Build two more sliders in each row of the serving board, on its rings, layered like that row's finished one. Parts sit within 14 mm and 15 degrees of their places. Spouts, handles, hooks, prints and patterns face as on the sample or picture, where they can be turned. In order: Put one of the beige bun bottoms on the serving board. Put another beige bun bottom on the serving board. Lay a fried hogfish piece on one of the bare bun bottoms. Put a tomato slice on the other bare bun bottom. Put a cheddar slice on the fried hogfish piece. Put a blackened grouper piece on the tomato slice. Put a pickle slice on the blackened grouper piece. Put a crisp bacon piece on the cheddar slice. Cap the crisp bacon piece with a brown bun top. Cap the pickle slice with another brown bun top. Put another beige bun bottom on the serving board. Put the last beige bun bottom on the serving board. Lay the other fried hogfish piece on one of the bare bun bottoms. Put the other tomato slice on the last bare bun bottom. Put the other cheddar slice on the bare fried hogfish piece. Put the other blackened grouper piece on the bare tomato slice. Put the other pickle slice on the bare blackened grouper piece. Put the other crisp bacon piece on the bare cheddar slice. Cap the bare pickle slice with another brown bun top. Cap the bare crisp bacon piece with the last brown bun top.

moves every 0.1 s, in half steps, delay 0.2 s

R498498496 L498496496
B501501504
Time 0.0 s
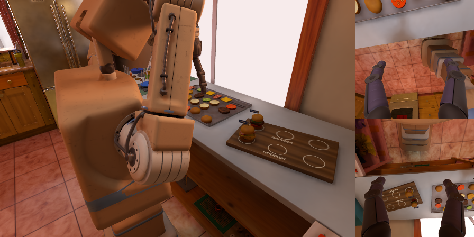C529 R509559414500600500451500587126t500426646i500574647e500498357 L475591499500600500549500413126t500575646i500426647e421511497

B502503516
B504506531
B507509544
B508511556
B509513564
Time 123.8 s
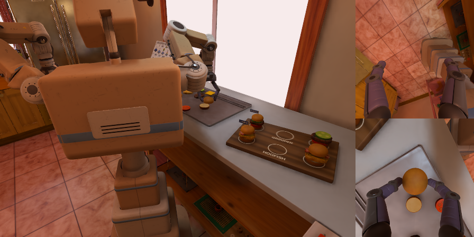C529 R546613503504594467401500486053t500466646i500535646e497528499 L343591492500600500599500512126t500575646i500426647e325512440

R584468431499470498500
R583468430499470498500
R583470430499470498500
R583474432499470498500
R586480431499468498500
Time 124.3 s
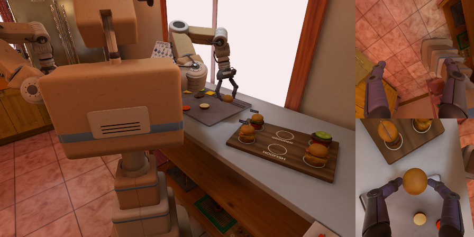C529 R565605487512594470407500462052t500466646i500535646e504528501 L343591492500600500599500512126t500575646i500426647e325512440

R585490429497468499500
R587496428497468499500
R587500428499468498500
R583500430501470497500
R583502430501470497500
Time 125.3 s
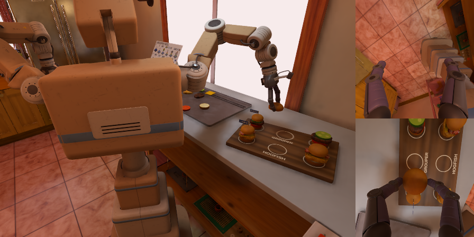C529 R611604450527594481443500418051t500467646i500534647e551528491 L344591492500600500599500512126t500575646i500426647e325512440

R584514431502468499500
R583514432502468499500
R583516432501470497500
R574522441501472497500
R560526450501476497500t500505499i500494499
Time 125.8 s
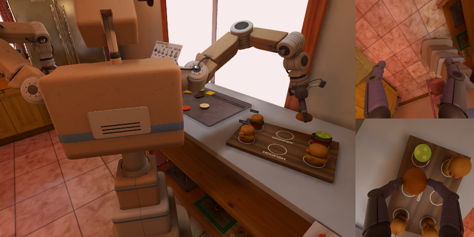C529 R637609430531594490471500404050t500467646i500534647e573532469 L344591492500600500599500512126t500575646i500426647e325512441

R539528467501484497500
R522526485501492497500
R508514494
hold
hold
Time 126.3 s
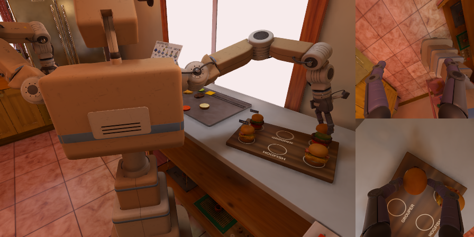C529 R646617422533594494483500401050t500468646i500534647e581539457 L344591492500600500599500512126t500575646i500426647e325512441

hold
hold
hold
R497496499
hold
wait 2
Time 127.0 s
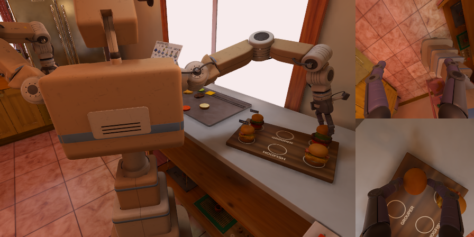C529 R646617422533594494483500401049t500468646i500533647e581539457 L344591492500600500599500512126t500575646i500426647e325512441

R497508499
R496518500
R495518498
R497510499
R499504498
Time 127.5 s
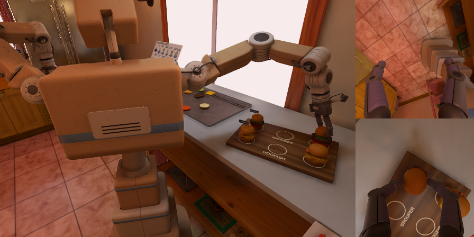C529 R646621423533594494483500401049t500468646i500533647e581540458 L344591492500600500599500512126t500575646i500426647e325512441

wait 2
R498496496t500503499i500495499
R498494496t500501500i500498500
Rt500499500i500501500
R497490499t500497500i500504500
R497478499t500495500i500505500
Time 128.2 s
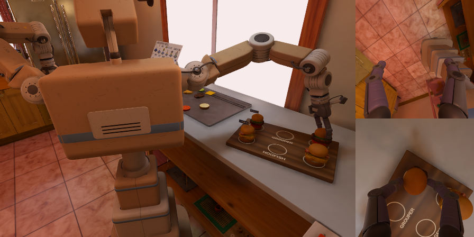C529 R646621423533594494483500401049t500468646i500533647e581540458 L344591492500600500599500512126t500575646i500426647e325512441

R496462500t500487500i500512500
R483442511500504500500t500489500i500509500
R468428525500510500500t500493500
R447444546500516500500e452456566
R428468562500522500500
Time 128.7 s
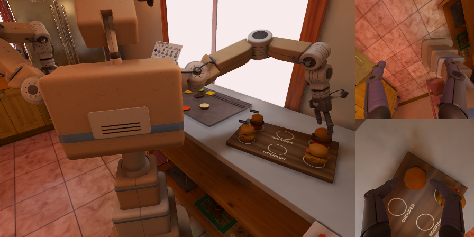C529 R643609426534594493480500402073t500455646i500544647e577534463 L344591492500600500599500512126t500575646i500426647e325512441

R418484569501524502500
R418490569501524502500
R417492570501524502500
R415490571499526503500
R415490571499526503500
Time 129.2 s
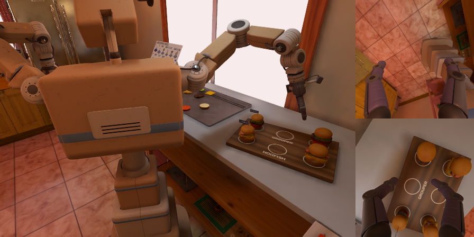C529 R622604444532594487460501408073t500455646i500545647e558529486 L344591492500600500599500512126t500575646i500426647e325512441

R418490569501524502500
R417490570501524502500
R420490569501524502500
R419492571499526503500
R421492570499526503500
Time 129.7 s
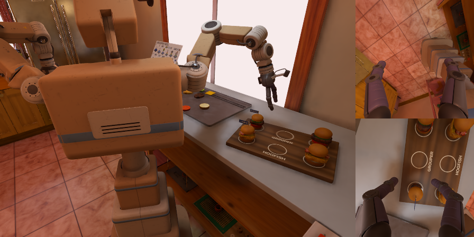C529 R602602462529594480442501419074t500455646i500545647e531530501 L344591492500600500599500512126t500575646i500426647e325512440

R419494571501524502500
R420498569501524502500
R425516564501524502500e430502499
R426536563501522502500
R435552559501520502500
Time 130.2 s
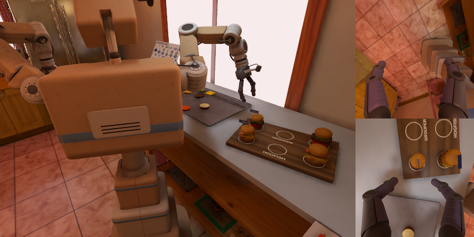C529 R579602481523594474424500435074t500455646i500545647e508532503 L344591492500600500599500512126t500575646i500426647e325511440

R442564553501518502500
R446568549503518501500
R451566545503516501500
R462556532503512501500
R478540518503506501500
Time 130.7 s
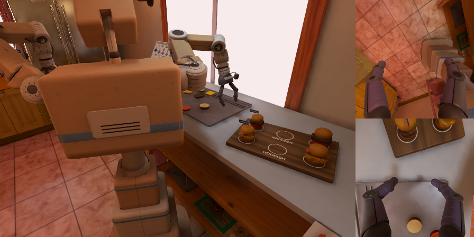C529 R561620498517594470413500450074t500455646i500545647e498540505 L343591492500600500599500512126t500575646i500426647e325511440

R492518506
R498504501500502500500
hold
hold
hold
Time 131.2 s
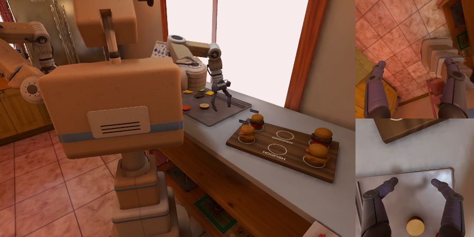C529 R558626500516594470412500453074t500455646i500545647e497543505 L343591492500600500599500512126t500575646i500426647e325511440

hold
R503498496
R505500497
hold
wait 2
B503501502
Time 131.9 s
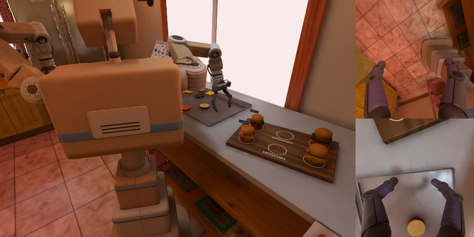C529 R558626500516594470412500453074t500455646i500545647e498543505 L343591492500600500599500512126t500575646i500426647e325511440

B510503508
B520506517
B528509524
B533511528
B534511528
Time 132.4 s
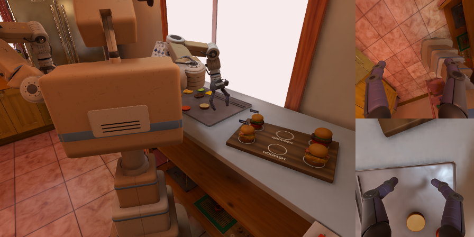C529 R551626513517594471414500449074t500455646i500545647e491543515 L337591494500600500599500517126t500575646i500426647e321511443

B530509525
B523507520
B513504511
hold
hold
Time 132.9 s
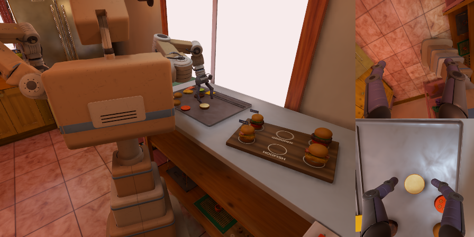C529 R537626534520594472418500442074t500455646i500545647e476543531 L325591499500600500597500525126t500575646i500426647e313512444

hold
hold
R498498501
hold
hold
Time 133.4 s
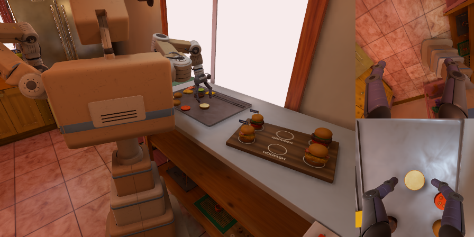C529 R537626534520594472418500442074t500455646i500545647e476543532 L325591498500600500597500525126t500575646i500426647e313512445

hold
R499518498500502500500
R500538500500504500500
R500544500
R502542499
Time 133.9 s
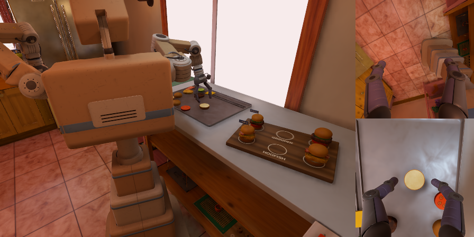C529 R537629534520594472418500443074t500455646i500545647e477546532 L325591498500600500597500525126t500575646i500426647e313512445

R501532497
R501522497
R501510497
R501502497
hold
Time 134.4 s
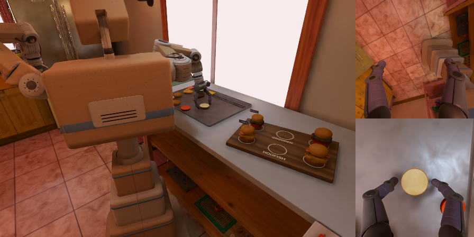C529 R537638534519594471417500444074t500455646i500545647e478551533 L325591498500600500597500525126t500575646i500426647e313512445

hold
Rt500505500i500495500
hold
Rt500505500i500495500
Rt500505500i500495500
Rt500505500i500495500
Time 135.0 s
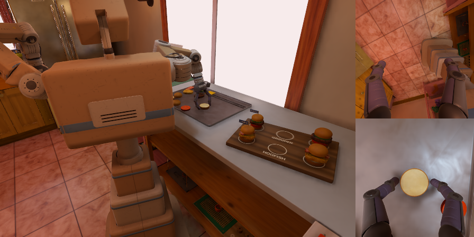C529 R537638534519594472417500444066t500459646i500541647e478551533 L325591498500600500597500525126t500575646i500426647e313511445

Rt500505500i500495500
Rt500501500i500495500
Rt500503500
R502496499i500495499
R502484499t500505499i500495499
R501468497
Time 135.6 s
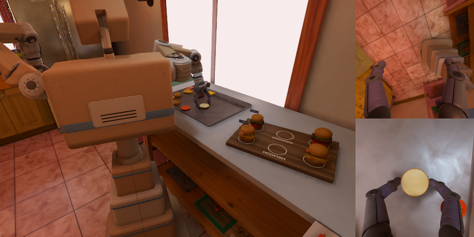C529 R537638534519594472417500444057t500463646i500537647e478551533 L325591498500600500597500525126t500575646i500426647e313511445

R505444491
R512426483
R527428460500498500500
R546438435
R558452418498498501500
